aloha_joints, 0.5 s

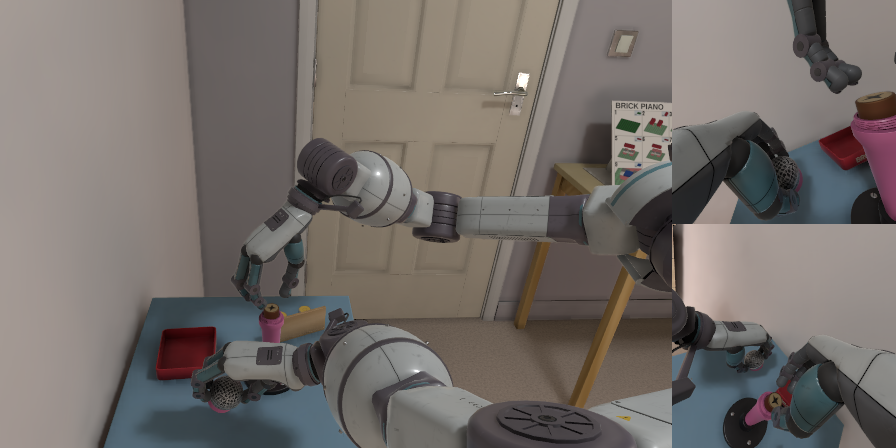R joints 93 33 -44 101 60 -87 15, 795 -79 198, 0 -1 -100, 81 59 -1, 31, tips 22 34 153, 33 85 154, 9 85 154. L joints 132 32 -124 109 19 -64 125, 847 54 79, 46 -14 -88, -88 -20 -43, 48, tips 22 -23 153, 30 -92 154, 5 -91 154. Torso joints 412. Camera 648 692 781, 4 -87 -48, -99 -9 6
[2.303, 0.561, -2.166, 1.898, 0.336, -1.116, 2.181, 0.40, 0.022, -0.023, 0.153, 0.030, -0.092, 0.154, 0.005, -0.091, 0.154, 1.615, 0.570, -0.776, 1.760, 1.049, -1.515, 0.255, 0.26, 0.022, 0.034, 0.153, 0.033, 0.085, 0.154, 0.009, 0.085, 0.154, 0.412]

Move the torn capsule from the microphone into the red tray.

[2.304, 0.561, -2.166, 1.899, 0.336, -1.116, 2.181, 0.28, 0.024, -0.040, 0.150, 0.029, -0.080, 0.152, 0.006, -0.087, 0.154, 1.577, 0.572, -0.786, 1.773, 1.021, -1.485, 0.257, 0.20, 0.022, 0.041, 0.152, 0.033, 0.081, 0.154, 0.009, 0.082, 0.153, 0.412]
